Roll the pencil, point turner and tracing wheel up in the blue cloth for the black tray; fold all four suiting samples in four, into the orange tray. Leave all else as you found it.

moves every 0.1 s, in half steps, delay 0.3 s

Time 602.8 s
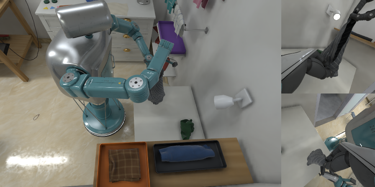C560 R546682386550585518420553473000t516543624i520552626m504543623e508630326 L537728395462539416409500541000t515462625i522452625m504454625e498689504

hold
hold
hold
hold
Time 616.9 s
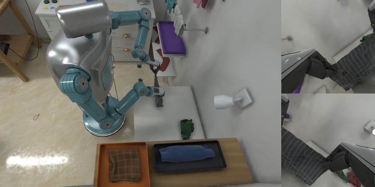C560 R549725374525595515596473506000t518542624i519552626m505540622e462715322 L546724427527595488404527494000t515462625i522452625m504455625e517659499

R462518497499500498500 L460518498e502524486
R462516497500500496500 L462518497501500497500e504524483
R462518497 L462518497500500496500e503526481
R464518498 L464518498
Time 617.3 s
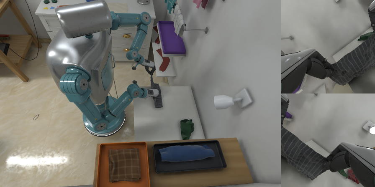C560 R541729373528595515595471506000t518542624i519552626m505540622e453718320 L537728426530595488405529494000t515462625i522452625m504455625e517665496

R469516498 L469516498
R471516498 L471516500
R471516498 L471516498e490532493
R471518500 L471518498e484540498
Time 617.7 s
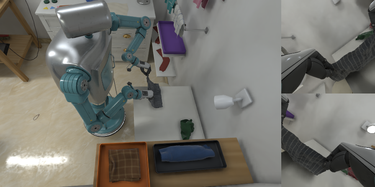C560 R533732373529594516595470506000t518542624i519552626m505540622e444719318 L530731426532594488405531494000t515462625i522452625m504455625e518670493

R471518500 L471518498e477544503
R471516500 L471516500e476542504
R471516498 L473516499e474540505
R478520499500500504500 L479518498500500504500e477530508
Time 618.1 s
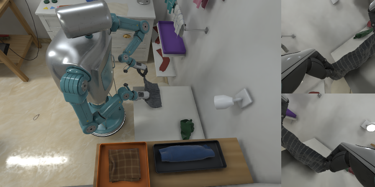C560 R527736372529594516595470506000t518542624i519552626m505540622e437719316 L524735425531594488405531494000t515462625i522452625m504455625e514678492

R488522499500500509500 L487522499500500511500e483518510
R493522499499500513500 L491524500499500513500
R493522499499500513500 L491522500499500513500
R490522498499500513500 L491522500499500512500
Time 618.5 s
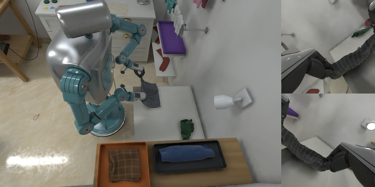C560 R522741372525596515596474506000t518542624i519552626m505540622e433719315 L519740425527596488404526494000t515462625i522452625m504455625e510684494

R491520500499500512500 L491520500499500512500
R496514500499500507500 L496514500
R498506501 L498504501
L500500500
